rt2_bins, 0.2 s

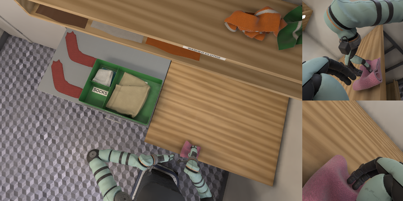R 471 -68 807, 0 0 -100, 99 -13 0, 33, tips 12 17 104, 18 63 105, 4 62 105. L 380 73 877, 20 -32 -93, -50 78 -37, 52, tips 12 -7 105, 18 -72 105, 3 -72 105. Base. Camera 455 220 2073, 19 8 -98, 38 -93 0

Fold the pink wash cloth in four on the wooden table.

0 126 128 128 128 128 121 152 128 128 128 128 128 128 128 128 128 128 128 128 128 128 128 89 128 128 128 128 128 128 128 128 128 128 128 128
